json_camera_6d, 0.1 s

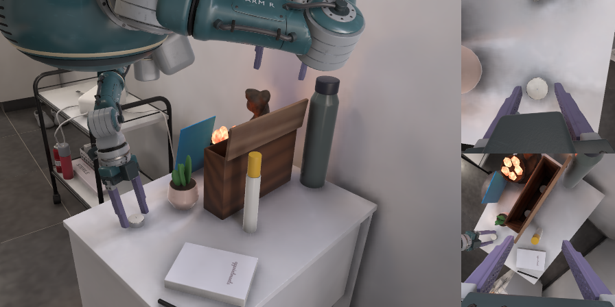R 98 -171 829, -12 78 61, 95 27 -16, 80. L -223 144 967, 20 92 33, -53 39 -75, 54. Camera 622, 4 -88 -48
{"right": {"position": [0.098, -0.171, 0.829], "rotation": [0.291, -0.558, 0.777, 0.949, 0.271, -0.160], "gripper": 0.080}, "left": {"position": [-0.223, 0.144, 0.967], "rotation": [0.825, 0.023, -0.564, -0.527, 0.391, -0.755], "gripper": 0.054}}

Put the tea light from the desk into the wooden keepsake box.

{"right": {"position": [0.098, -0.171, 0.829], "rotation": [0.290, -0.558, 0.777, 0.949, 0.271, -0.160], "gripper": 0.080}, "left": {"position": [-0.223, 0.144, 0.968], "rotation": [0.825, 0.023, -0.564, -0.527, 0.391, -0.755], "gripper": 0.033}}
